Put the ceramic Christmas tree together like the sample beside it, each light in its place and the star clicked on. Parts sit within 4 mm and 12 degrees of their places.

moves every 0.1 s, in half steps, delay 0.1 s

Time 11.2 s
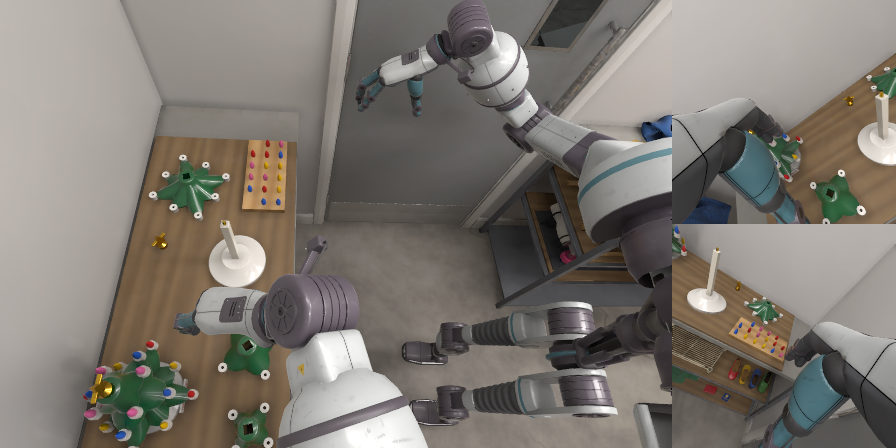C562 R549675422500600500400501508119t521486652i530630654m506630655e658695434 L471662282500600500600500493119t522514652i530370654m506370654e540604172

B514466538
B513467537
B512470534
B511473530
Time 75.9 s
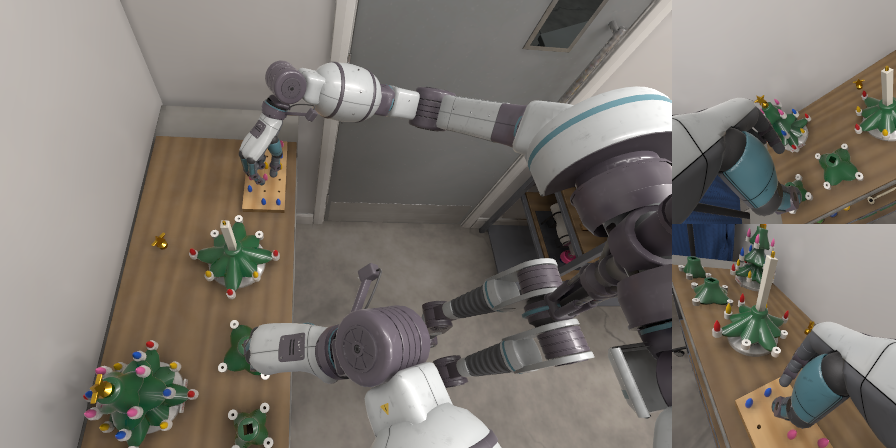C562 R472717394514598484422500437007t521538653i524578655m508554593e587696446 L491663270499600500600501504035t522480653i522404654m508445593e566605165

R486526591
R489534569
R493540544
R497532520
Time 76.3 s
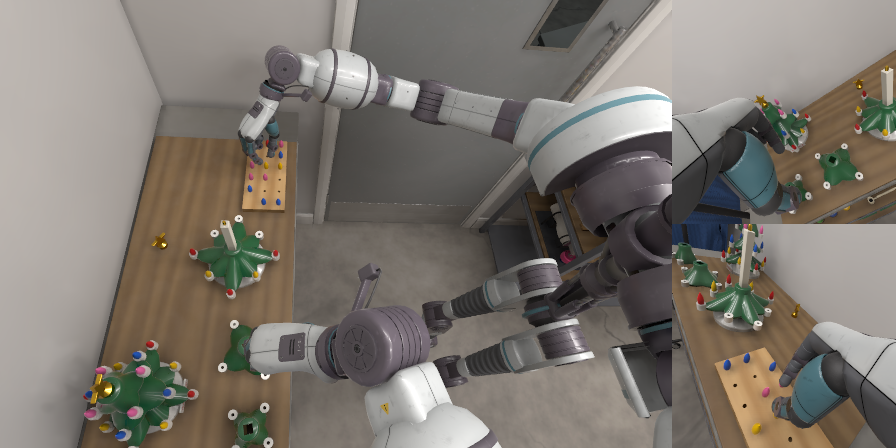C562 R469722414514598483422500437007t521538653i524578655m508554593e588693449 L491663270499600500600501504035t522480653i522404654m508445593e566605165

R498516506
hold
hold
hold
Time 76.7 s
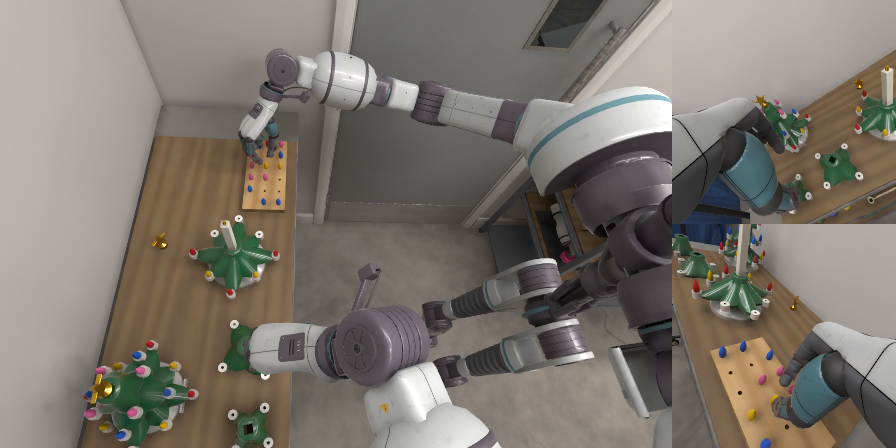C562 R468727418514598484422501437007t521538653i524578655m508554593e588694449 L491663270499600500600501504035t522480653i522404654m508445593e566605165

R502518500
R502534498
R500540498
R500530500
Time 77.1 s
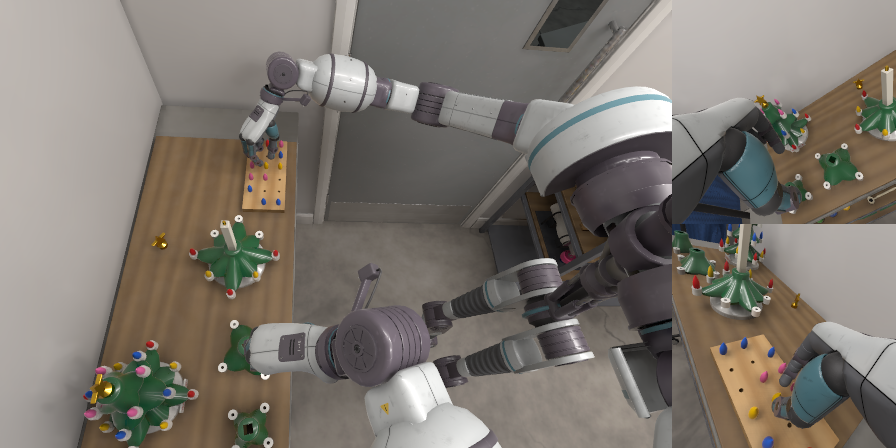C562 R468729418514598484422501437007t521538653i524578655m508554593e589695448 L491663270499600500600501504035t522480653i522404654m508445593e566605165

R500518500
hold
hold
hold
